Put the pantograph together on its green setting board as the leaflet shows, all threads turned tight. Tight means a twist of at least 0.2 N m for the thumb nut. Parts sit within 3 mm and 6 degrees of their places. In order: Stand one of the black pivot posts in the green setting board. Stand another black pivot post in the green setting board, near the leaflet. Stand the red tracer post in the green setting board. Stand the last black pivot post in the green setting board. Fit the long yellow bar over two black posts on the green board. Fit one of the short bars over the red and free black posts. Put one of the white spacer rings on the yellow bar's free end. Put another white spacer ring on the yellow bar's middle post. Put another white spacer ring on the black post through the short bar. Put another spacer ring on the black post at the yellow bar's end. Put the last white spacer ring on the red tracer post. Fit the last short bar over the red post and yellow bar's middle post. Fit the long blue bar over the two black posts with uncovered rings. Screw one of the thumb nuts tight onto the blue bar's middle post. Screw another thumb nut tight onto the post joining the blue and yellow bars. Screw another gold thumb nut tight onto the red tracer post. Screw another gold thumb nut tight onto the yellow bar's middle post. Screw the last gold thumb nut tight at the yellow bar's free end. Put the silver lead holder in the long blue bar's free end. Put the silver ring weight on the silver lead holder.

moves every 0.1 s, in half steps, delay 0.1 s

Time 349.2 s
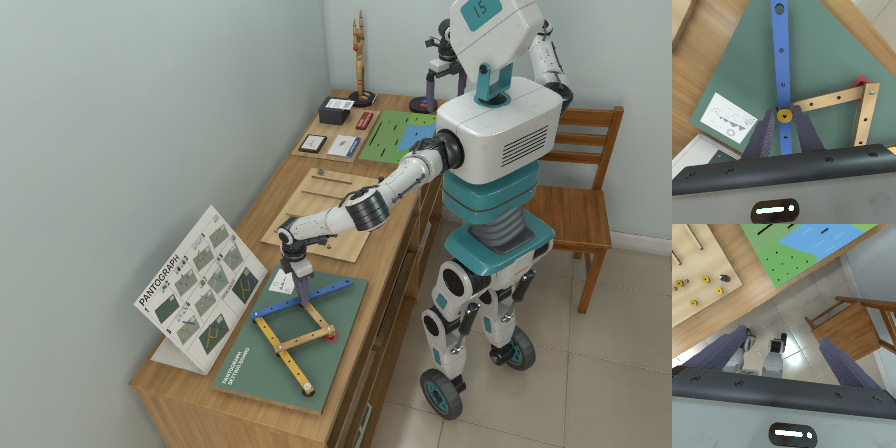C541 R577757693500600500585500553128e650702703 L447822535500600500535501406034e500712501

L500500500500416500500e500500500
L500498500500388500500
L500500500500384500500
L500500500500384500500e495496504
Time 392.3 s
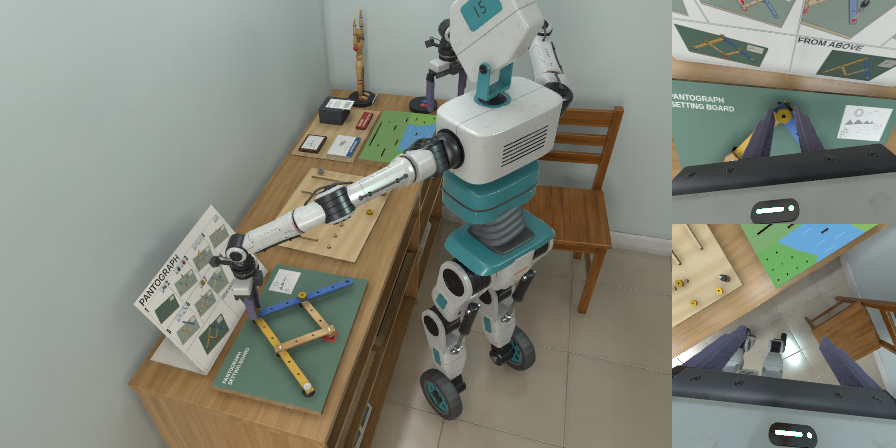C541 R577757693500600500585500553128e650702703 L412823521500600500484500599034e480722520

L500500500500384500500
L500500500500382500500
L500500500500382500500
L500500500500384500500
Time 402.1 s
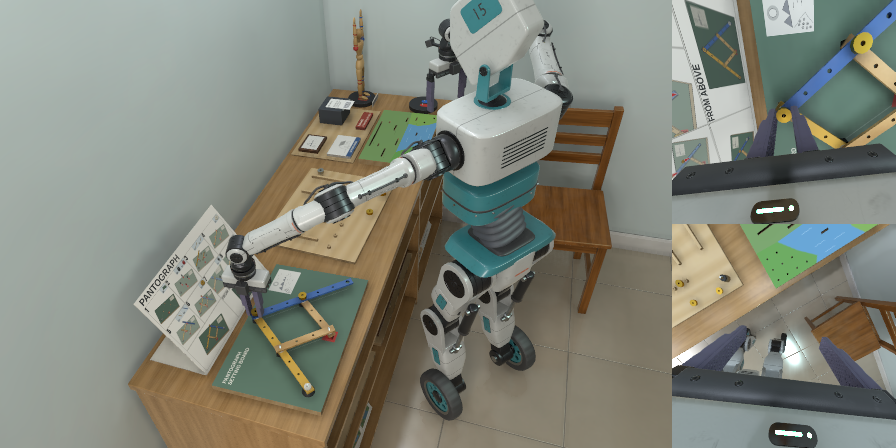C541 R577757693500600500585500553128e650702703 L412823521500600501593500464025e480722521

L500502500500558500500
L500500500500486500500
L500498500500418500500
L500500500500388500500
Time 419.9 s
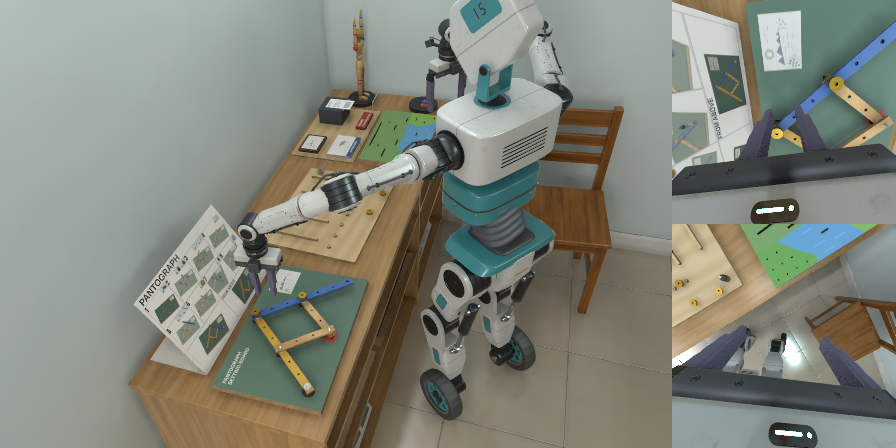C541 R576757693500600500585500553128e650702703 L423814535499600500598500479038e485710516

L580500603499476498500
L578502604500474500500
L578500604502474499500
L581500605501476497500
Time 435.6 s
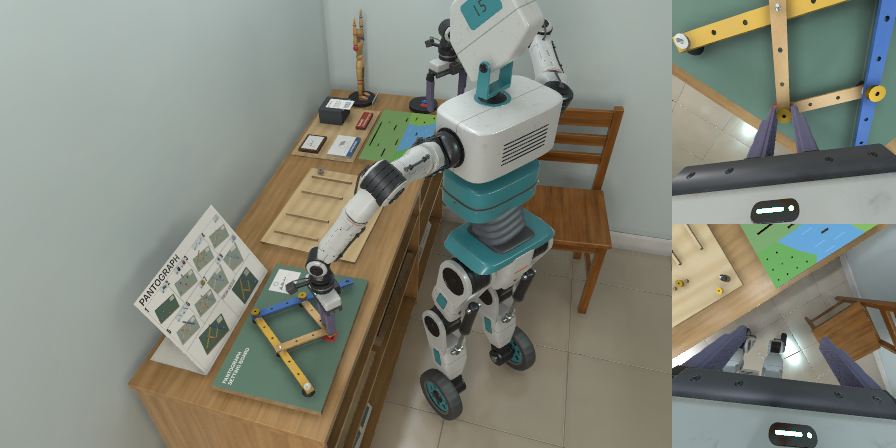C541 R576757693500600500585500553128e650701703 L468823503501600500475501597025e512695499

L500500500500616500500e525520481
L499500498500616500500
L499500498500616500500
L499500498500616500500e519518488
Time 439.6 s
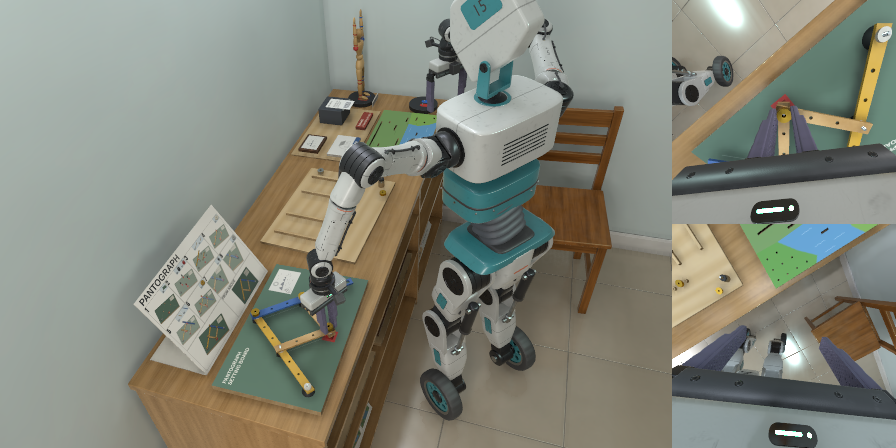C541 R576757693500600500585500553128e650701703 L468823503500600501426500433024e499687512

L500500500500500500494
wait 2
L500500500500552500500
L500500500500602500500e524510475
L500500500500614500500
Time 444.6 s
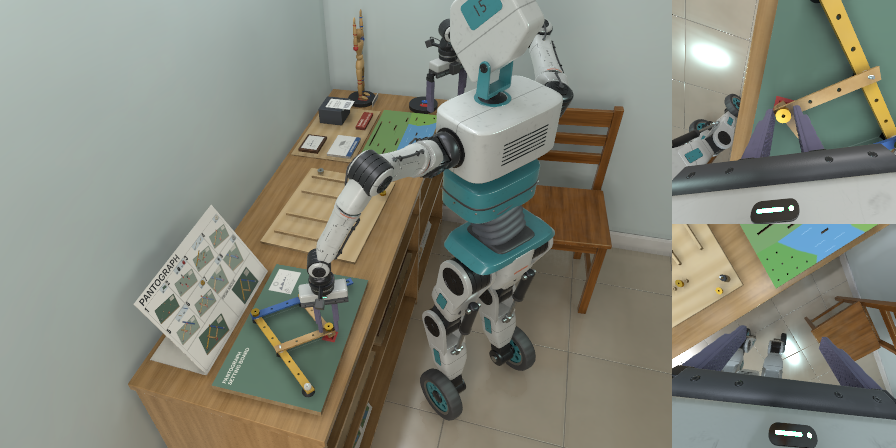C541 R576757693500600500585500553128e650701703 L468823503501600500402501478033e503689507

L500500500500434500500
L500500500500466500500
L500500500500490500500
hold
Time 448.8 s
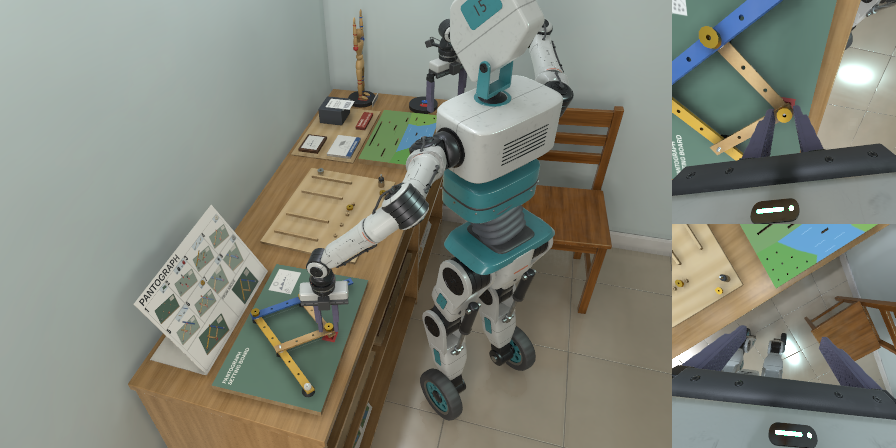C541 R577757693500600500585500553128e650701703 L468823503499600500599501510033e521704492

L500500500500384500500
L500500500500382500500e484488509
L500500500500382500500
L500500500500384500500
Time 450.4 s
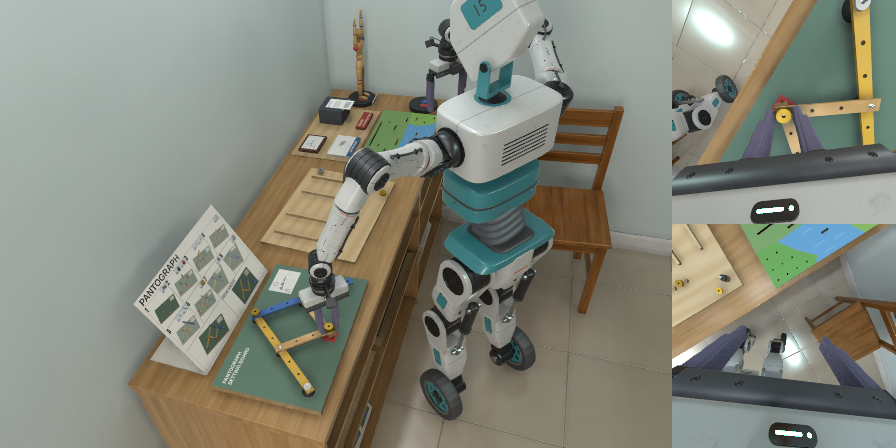C541 R577757693500600500585500553128e650701703 L468823503500600501413501451033e502689508

L498500501500466500500
L500500500
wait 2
L500500500500500500492
hold
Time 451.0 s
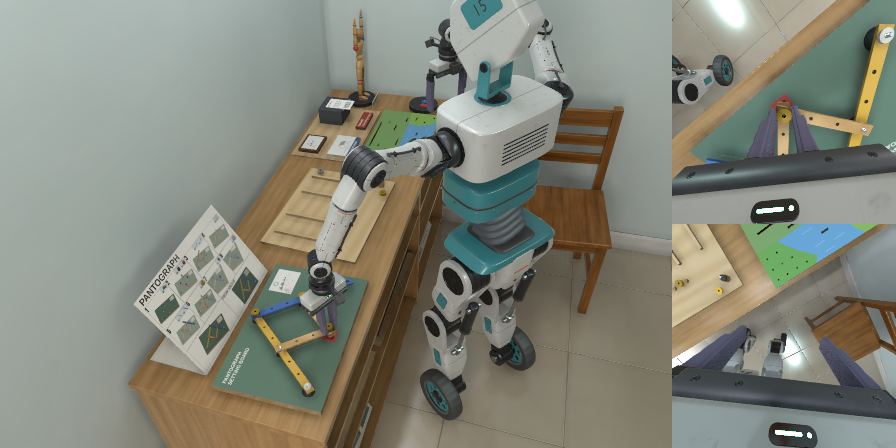C541 R577757693500600500585500553128e650701703 L468823503500600500426501432025e500688510

hold
L500500500500550500500
L500500500500600500500
L500500500500616500500e533514469
L502500499500616500500
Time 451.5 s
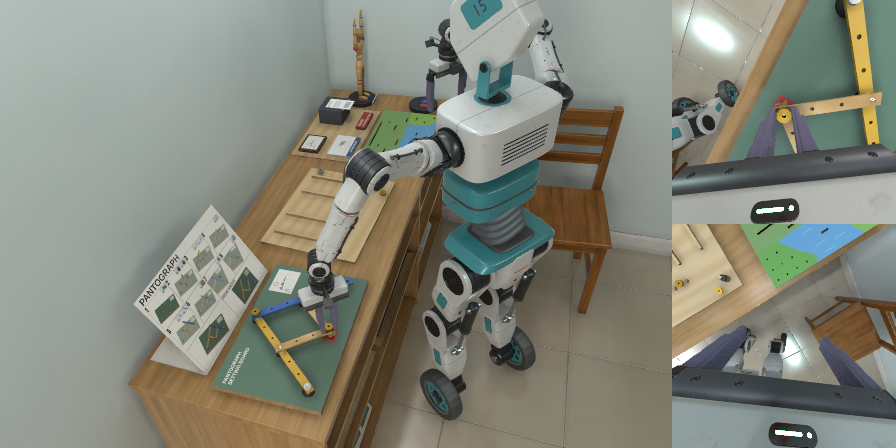C541 R576757693500600500585500553128e650701703 L468823503501600500401501486025e504690506

L502500499503616501500
L502500499502616499500
L500500500500616500500e527520476
L500500500500616500500
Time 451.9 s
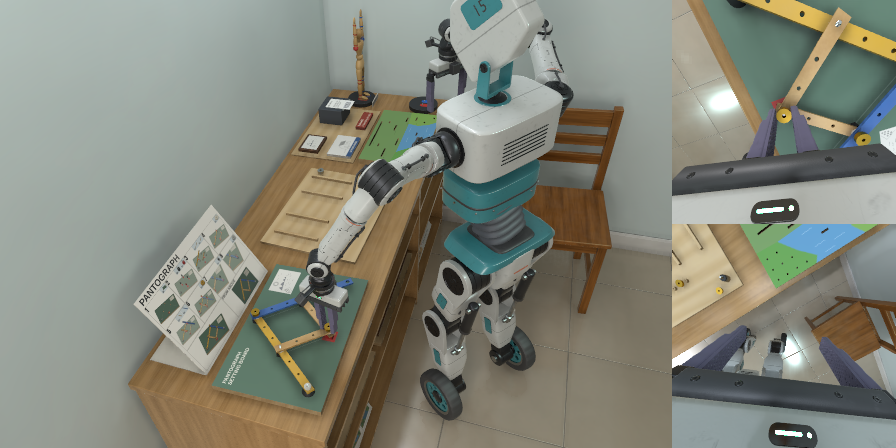C541 R577757693500600500585500553128e650701703 L468823503501600500420501560025e508693502

L500500500500616500500
L502500499500616500500e526520480
L502500499500616500500
L499500498500618500500
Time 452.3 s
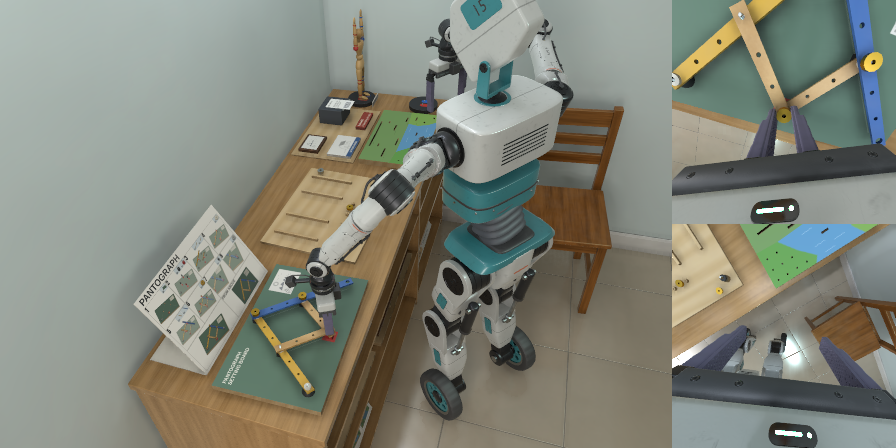C541 R576757693500600500585500553128e650701703 L468823503500600499497501600025e514697497

L499500498500618500500e520522485
L499500498500616500500
L499500498500616500500
L500500500500618500500e516514491
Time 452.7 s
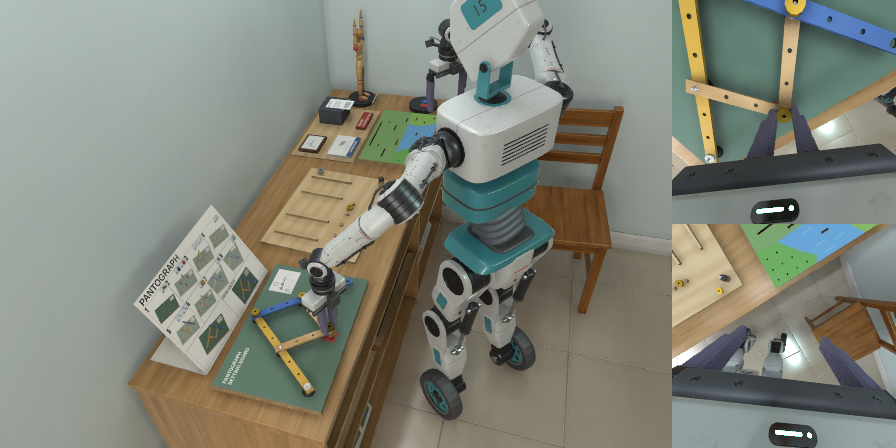C541 R577757693500600500585500553128e650701703 L468823503500600500583500556025e519702494

L500500500500618500500
L500500500500616500500e516514491
L500500500500616500500
L500500500500618500500
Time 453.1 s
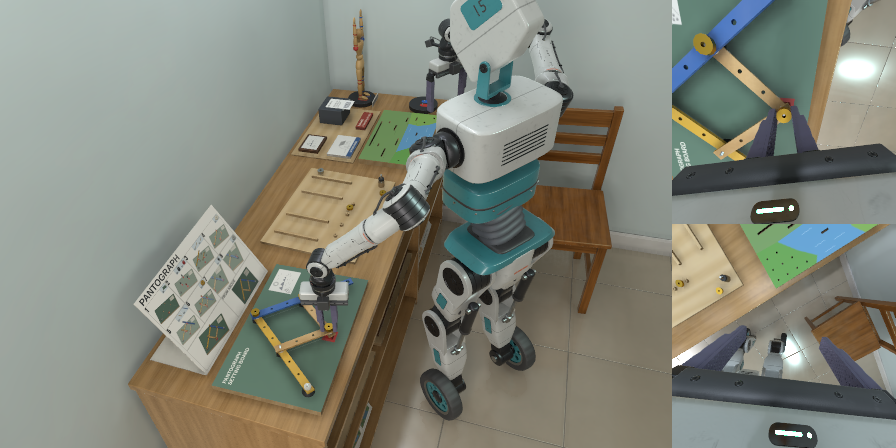C541 R576757693500600500585500553128e650701703 L468824503500600500595500470025e522705492

L500500500500618500500e510516494
L500500500500612500510
L500500500500592500508
L500500500500558500500
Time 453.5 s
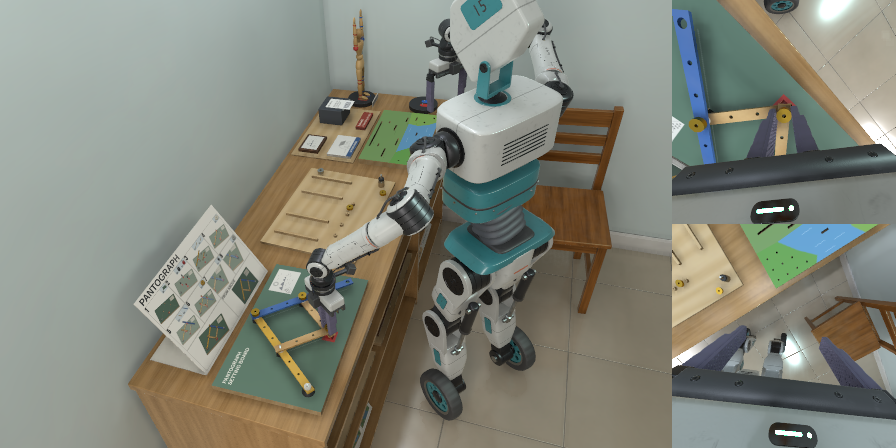C541 R577757693500600500585500553128e650701703 L468824503500600500549500413025e524707491

L498500501502488499500e504504498
L498500501500422500500
L498500501500394500500e493494503
L501500502500390500500
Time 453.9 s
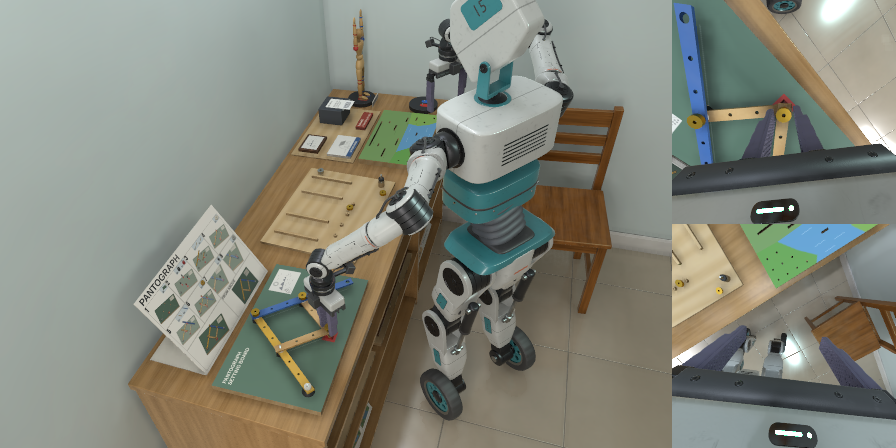C541 R577757693500600500585500553128e650702703 L468824503500600500568500427033e523707491

L502500499500390500500
L500500500501390502500e493488505
L500500500500390500500
L500500500500390500500e490490506
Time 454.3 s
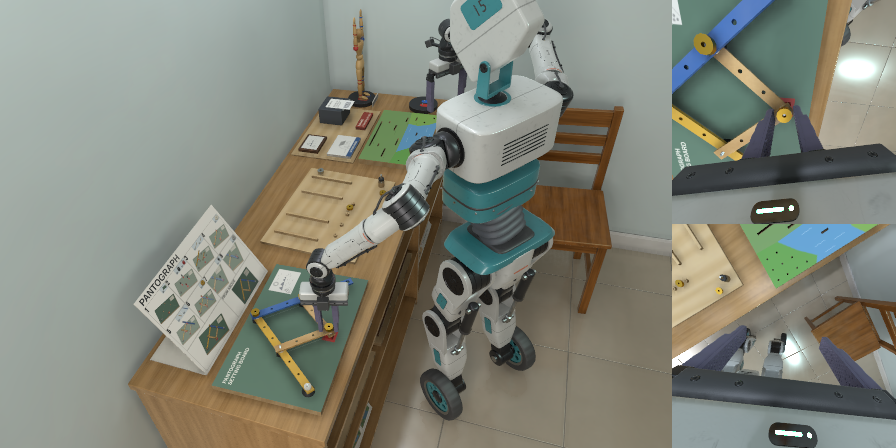C541 R577757693500600500585500553128e650701703 L468824503500600500599500513033e521704493

L500500500500390500500
L500500500500390500500e488488507
L500500500498390501500
L500500500500388500500e485484511
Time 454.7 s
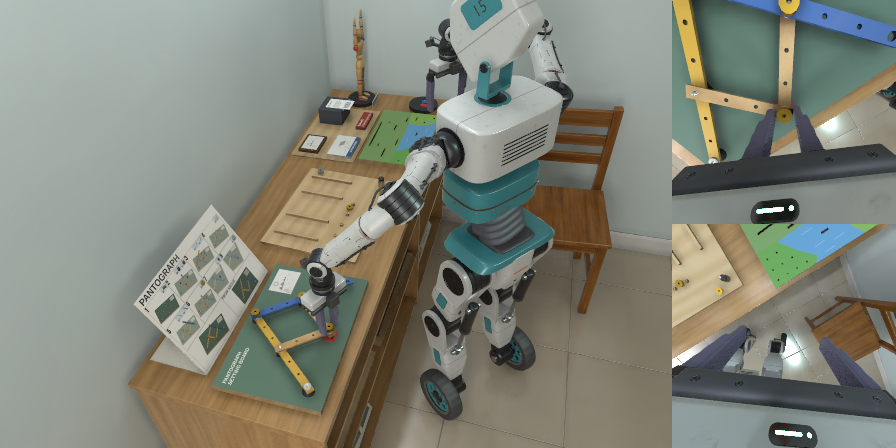C541 R576757693500600500585500553128e650701703 L468824503500600499556501583033e517701495

L500500500500390500500
L500500500500394500487e485486511
L500500500500414500500
L500500500500438500500
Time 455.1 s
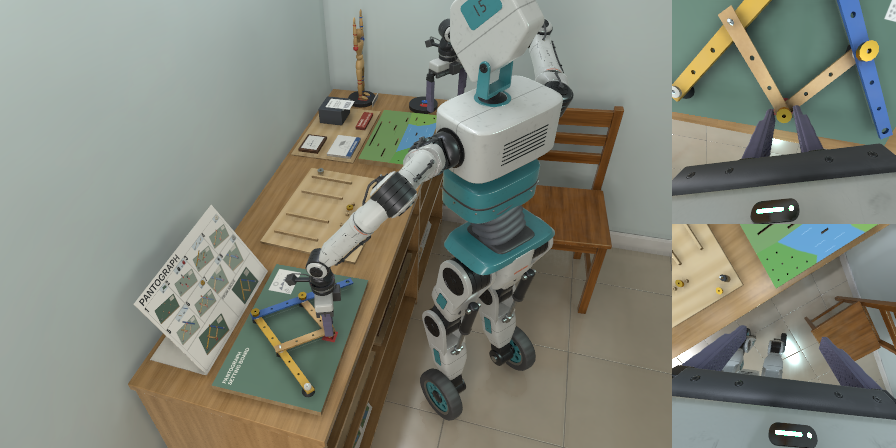C541 R576757693500600500585500553128e650701703 L468824503501600500489500599033e515698496

L500500500498466501500
hold
L500500500500500500492
hold
hold
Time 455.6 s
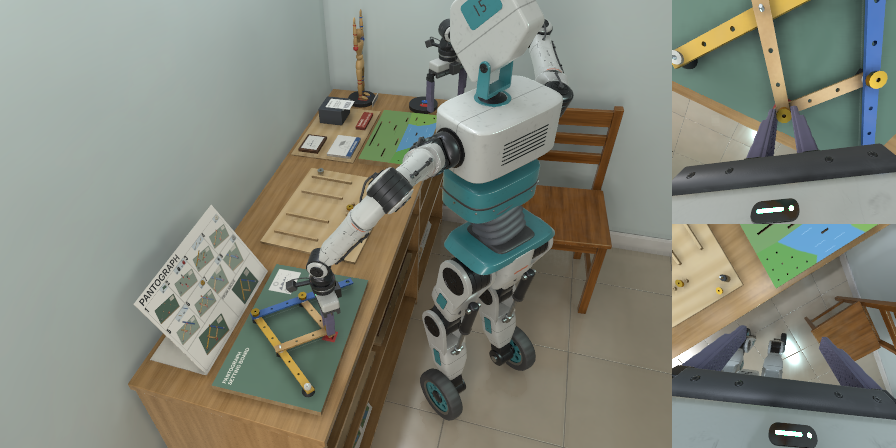C541 R577757693500600500585500553128e650701703 L468824503500600500468500595025e513697498

hold
L499500498500526500500
L499500498500552500500e515512489
L499500498500560500500
L499500498500562500504
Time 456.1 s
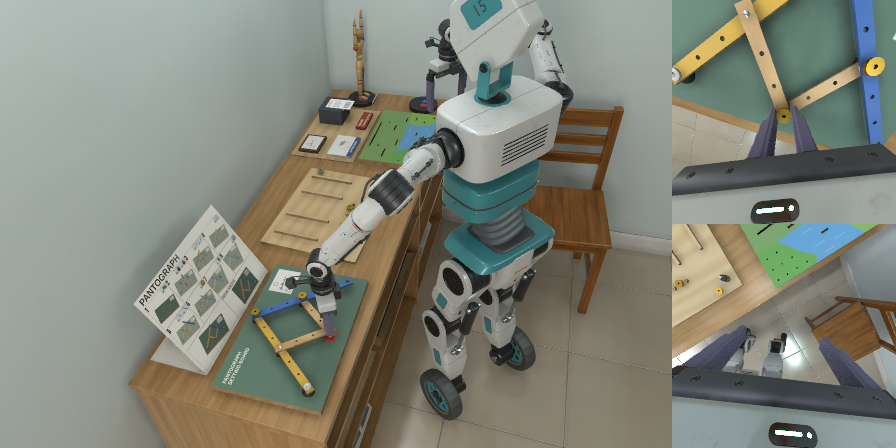C541 R577757693500600500585500553128e650701703 L468824503500600499487501599024e514698497

L499500498500566500500
L499500498500570500500e515514489
L499500498500572500500
L499500498500572500500
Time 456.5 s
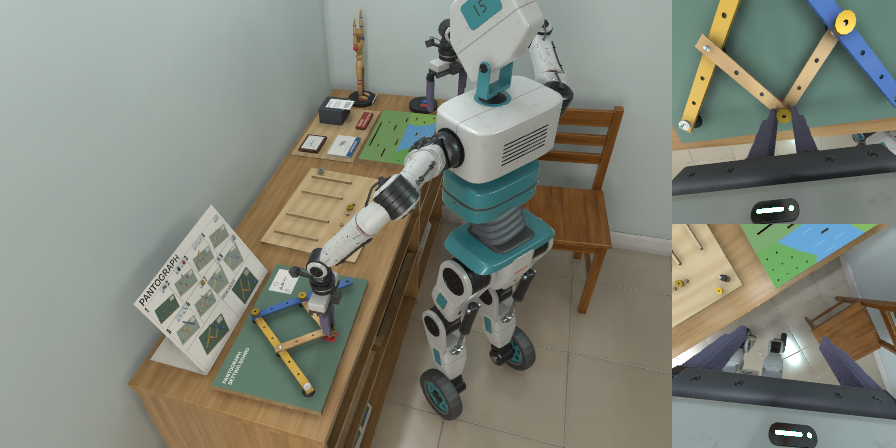C541 R577757693500600500585500553128e650701703 L468824503500600499536501593024e517700495

L499500498500574500500
L499500498500570500500e512510493
L499500498500554500500
L500500500500492500500
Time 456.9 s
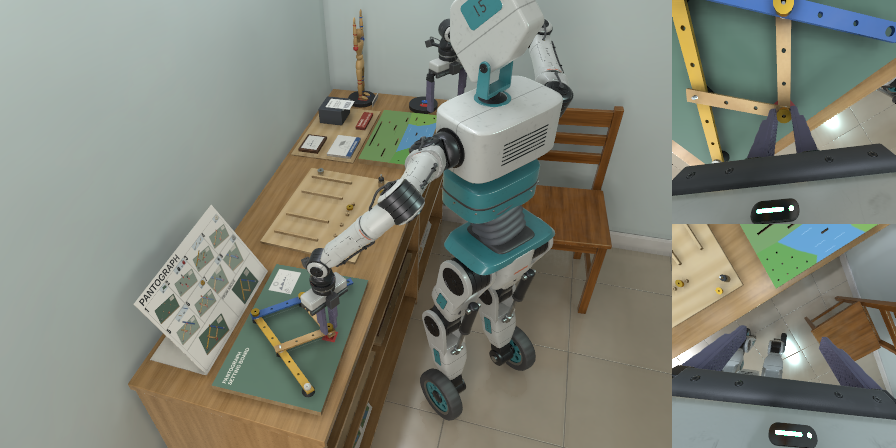C541 R577757693500600500585500553128e650701703 L468824503500600500579501561024e519702494

hold
hold
hold
hold
L496500502500526500500
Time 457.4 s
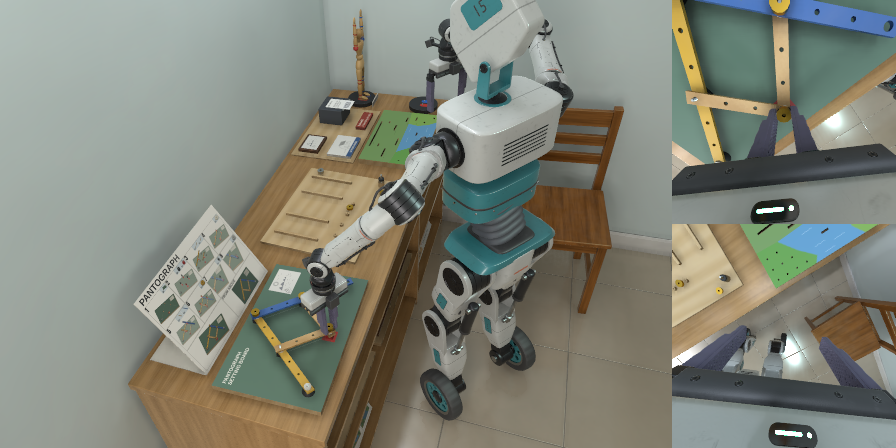C541 R577757693500600500585500553128e650701703 L468824503500600500577500564024e519702494

L496500502500554500500
L498500501500566500500e510512494
L499500498501568502500
L499500498501568502490
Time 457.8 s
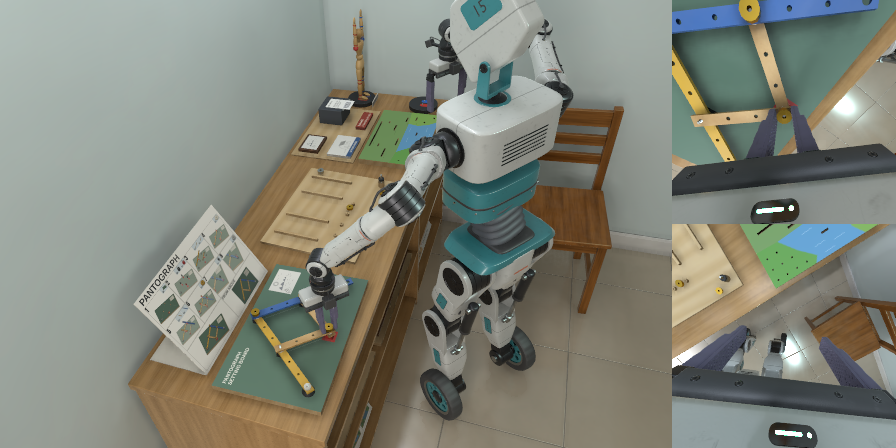C541 R577757693500600500585500553128e650702703 L468824504500600500593500536026e520703493

L497500499500566500500
L497500499500566500500
L497500499500564500500e508510494
L497500499498556501504
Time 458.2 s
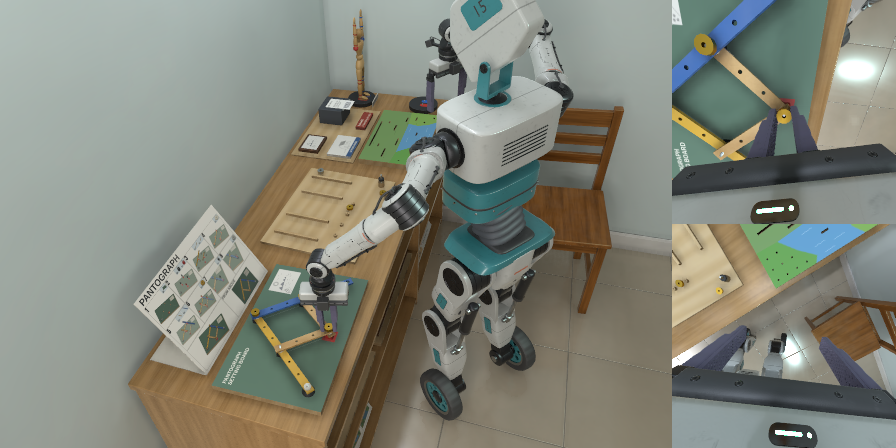C541 R577757693500600500585500553128e650701703 L468824503500600501598500481024e522705492

L498500501499544503500
L498500501501526502500
hold
hold
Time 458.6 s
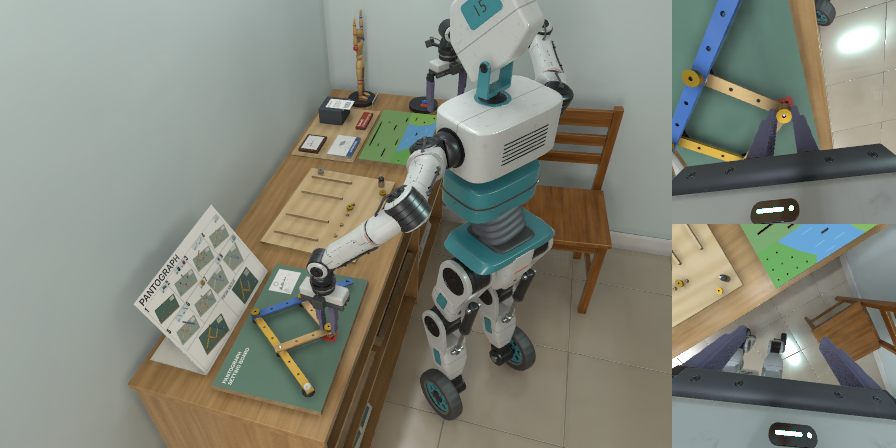C541 R577757693500600500585500553128e650701703 L468824503499600500590501457025e522706492

hold
hold
L498500501500500500513
hold
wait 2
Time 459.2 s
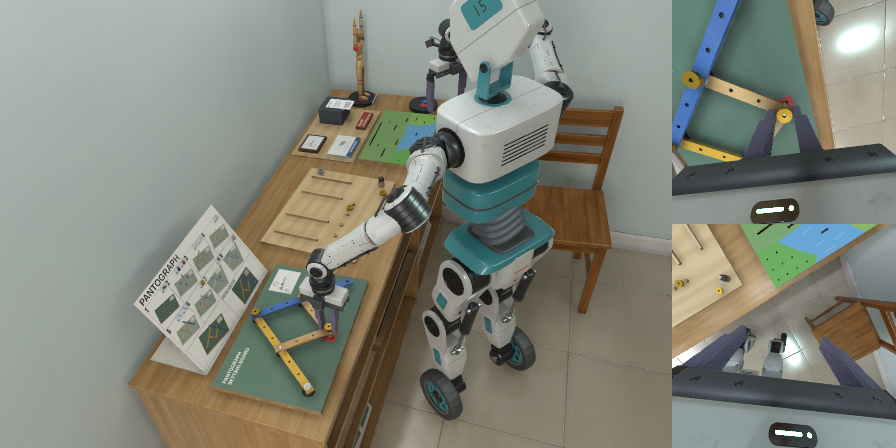C541 R577757693500600500585500553128e650701703 L467823503500600500590501456038e522706492

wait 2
L500496500
L500484500
L502472504
L502462510
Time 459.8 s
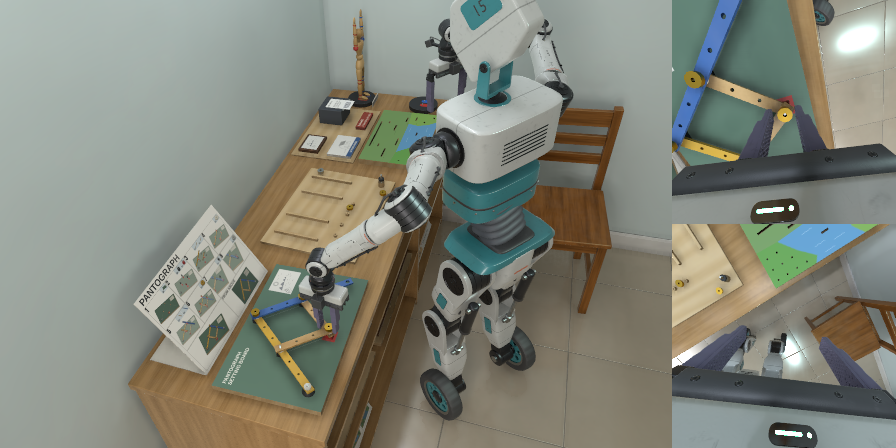C541 R576757693500600500585500553128e650701703 L467821503499600500590501456038e524704492

L503464527e512482502
L506476550e502486504
L508488577e484486509
L512496601500498500500e469488513
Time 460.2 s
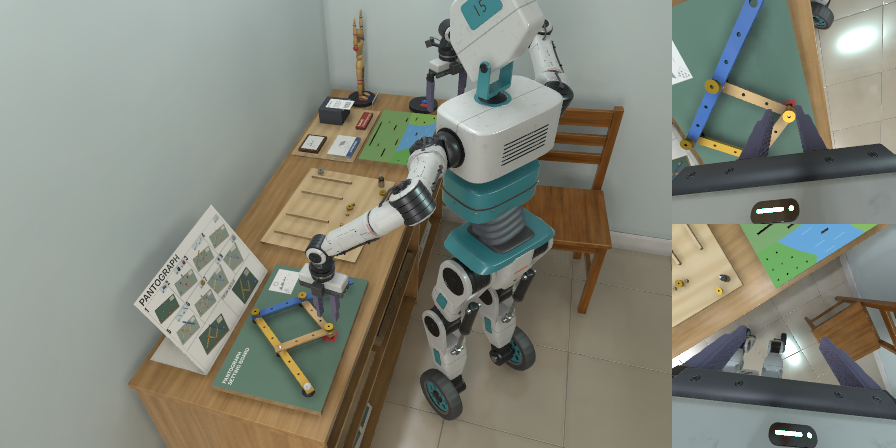C541 R577757693500600500585500553128e650701703 L468815510499600500590501456038e525701492

L515500618e455496517
L515500624e445506519
L516500626500498500500e438516522
L516502626e430528525
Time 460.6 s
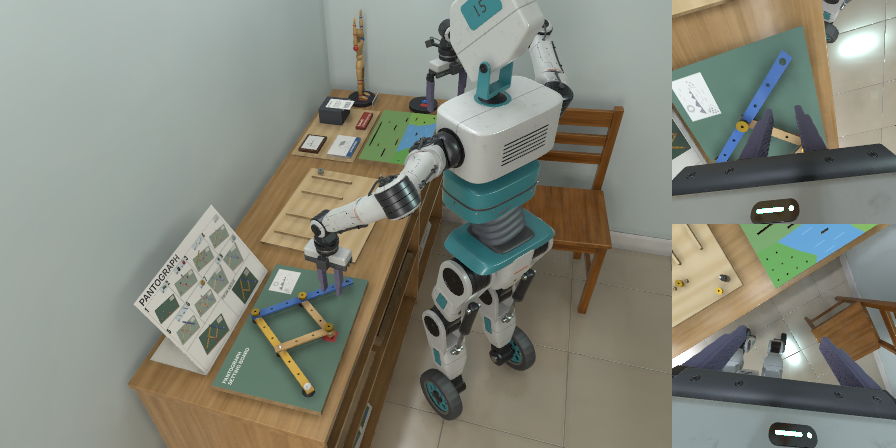C541 R577757693500600500585500553128e650701703 L471814534499600500590500457038e515700496

L516502626502498499500e424538532
L515500628502498499500e416544544
L517500628e414550553
L516500626500498500500e414556564
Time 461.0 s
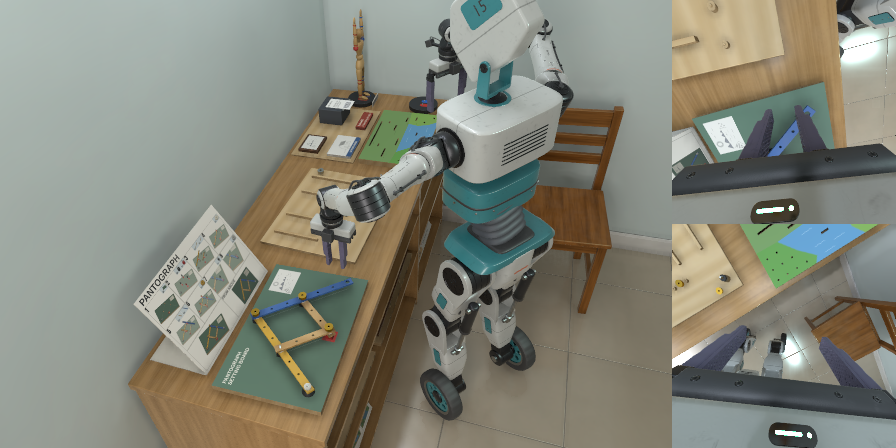C541 R577757693500600500585500553128e650701703 L475814562500600500591500458038e498707503

L514500626500496500500e417560576
L515500628
L517500628502498499500
L514500626
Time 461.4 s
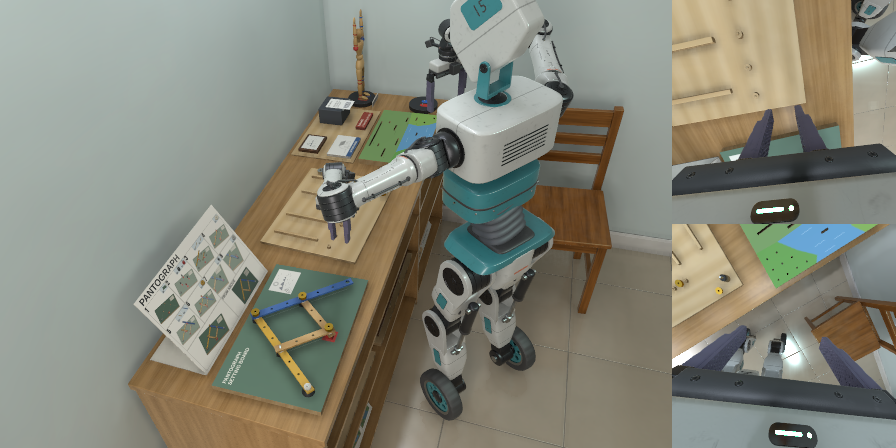C541 R576757693500600500585500553128e650701703 L479814594500600499591500460038e476724527

L514500626500498500500
L516500626500498500500
L516500626
L515500624503498501500e489528618
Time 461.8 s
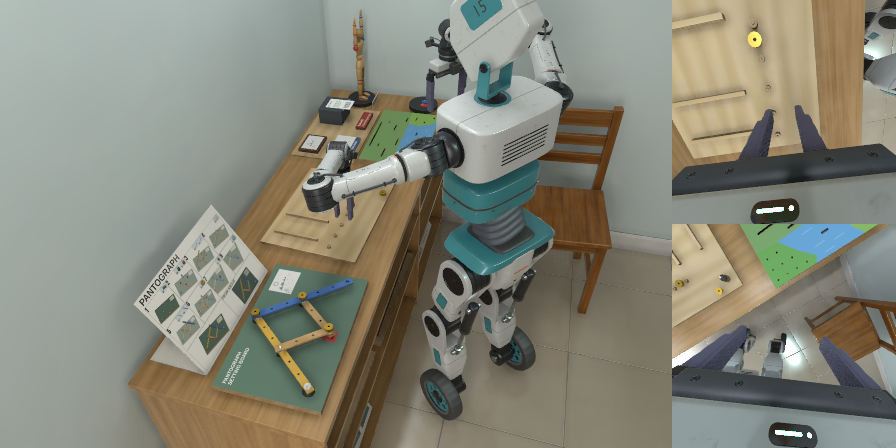C541 R576757693500600500585500553128e650701703 L482814619500600499592499461038e469733547

L514500611e497518607
L511502593
L508508566
L505514539
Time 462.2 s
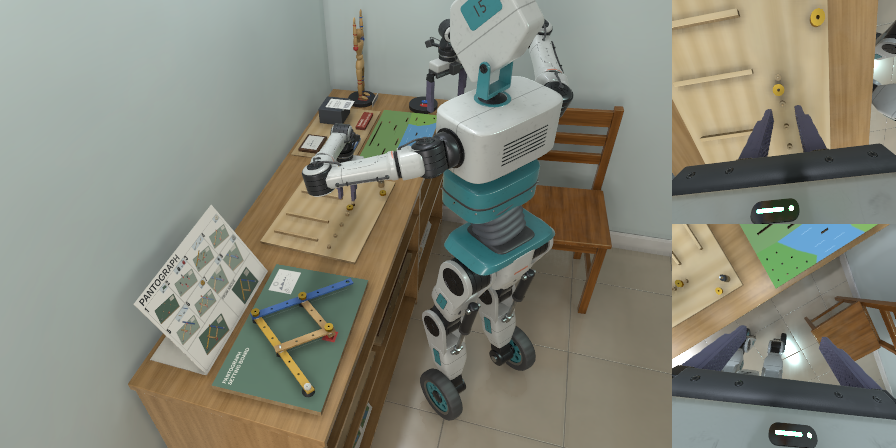C541 R577757693500600500585500553128e650702703 L485815643500600499592499462038e468738571

L502514516
L500512504
L499508503
hold
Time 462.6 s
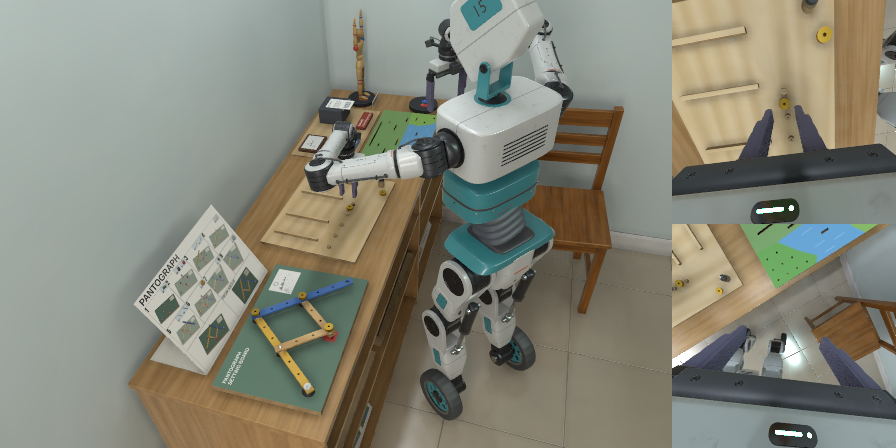C541 R576757693500600500585500553128e650702703 L485818649500600500592500462038e469740576

hold
hold
L501516497500504500500
L501532497500508500500
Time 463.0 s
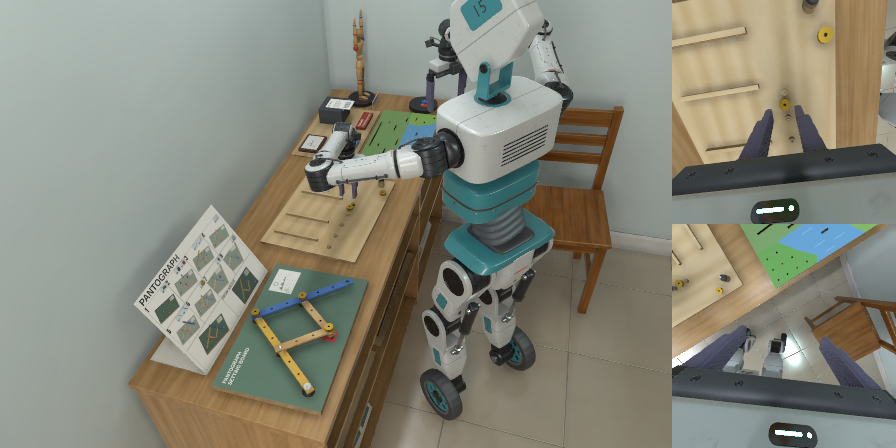C541 R577757693500600500585500553128e650702703 L485818649500600500592500461038e469740576

L501544497500510500500
L502550499500510500500
L502548499500508500500
L500536500
